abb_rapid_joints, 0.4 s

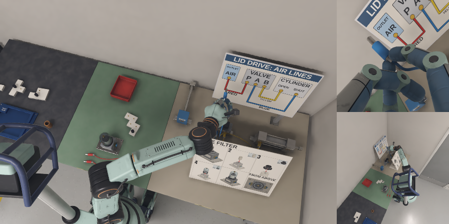R joints 55 0 81 62 47 99, 488 -360 458, 88 -22 -42, -46 -24 -85, 16, tips 0 29 103, 9 -2 142, -10 0 143. Torso joints 154. Base. Camera 1 -274 1408, 37 11 -92, 28 -96 0
MoveAbsJ [54.7,0.3,80.9,62.2,47.1,98.8], vmax, fine, tool0;
g_MoveTo 16.0;
Set_thumb [0.0,28.8,102.8];
Set_index [8.7,-1.7,142.0];
Set_middle [-10.4,-0.2,143.0];
Set_torso [154.0];
Set_base [0.0,0.0,0.0];

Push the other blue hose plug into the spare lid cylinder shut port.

MoveAbsJ [54.6,0.5,80.8,62.1,47.1,98.8], vmax, fine, tool0;
g_MoveTo 12.9;
Set_thumb [0.0,28.8,102.9];
Set_index [-8.4,-2.9,132.0];
Set_middle [7.2,-2.5,132.8];
Set_base [0.8,-49.8,0.0];
